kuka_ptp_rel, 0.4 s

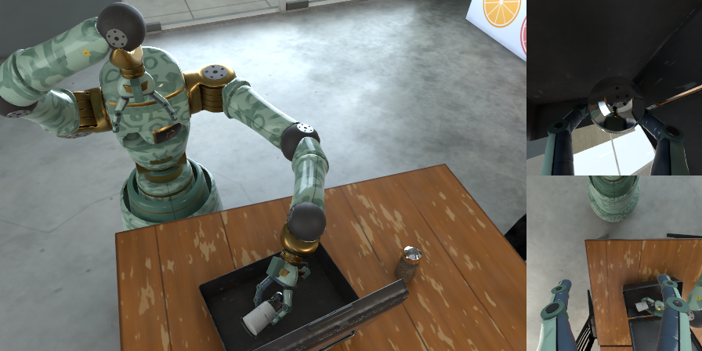R joints 152 15 -85 75 133 -115 -19, 357 -13 1036, 0 0 -100, 0 100 0, 83, tips 0 -50 96, 0 49 97. L joints 99 33 -72 61 -80 58 36, 641 111 800, 47 -57 -67, 88 36 31, 31, tips 0 21 96, 0 -21 96. Torso joints 128. Camera 979 -5 1509, -66 22 -72, 32 95 0

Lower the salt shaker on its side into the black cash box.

L: PTP_REL {A1 -2.53, A2 0.54, A3 -0.25, A4 0.96, A5 -0.44, A6 -2.25, A7 -0.72}
L: GRIP(15.9)
